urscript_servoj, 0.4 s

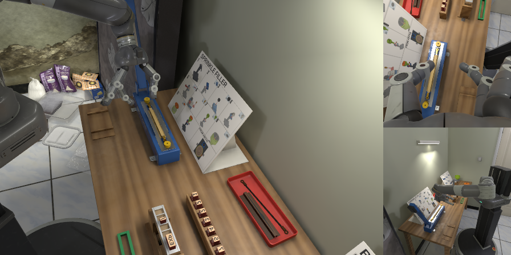R joints -53 76 -80 115 26 73 145, 464 -167 234, -30 -49 -82, -85 52 0, 59, tips 0 -42 176, 30 125 157, 0 40 178, -30 125 157. Torso joints 863. Base. Camera -217 -700 868, 67 32 -67, 48 -88 6
servoj([-0.9196, 1.3306, -1.3969, 1.9992, 0.4554, 1.2798, 2.5254])
rq_move(156)
set_thumb([0.000, -0.042, 0.176])
set_index([0.030, 0.125, 0.157])
set_middle([0.000, 0.040, 0.178])
set_ring([-0.030, 0.125, 0.157])
set_torso([0.863])
set_base([0.000, 0.000, 0.0000])

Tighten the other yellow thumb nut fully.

halt
